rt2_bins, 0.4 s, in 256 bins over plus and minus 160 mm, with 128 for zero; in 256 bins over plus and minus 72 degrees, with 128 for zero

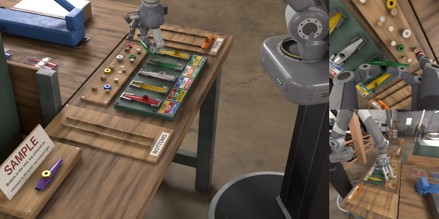R 466 -350 61, 2 -6 -100, 28 -96 6, 14, tips 0 -20 158, 30 95 176, 0 17 160, -30 97 176. Base. Camera 790 1213 976, -19 -78 -60, -97 23 1

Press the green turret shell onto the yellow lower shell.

0 141 224 125 128 129 173 255 128 128 128 128 128 128 128 128 128 128 128 128 128 128 128
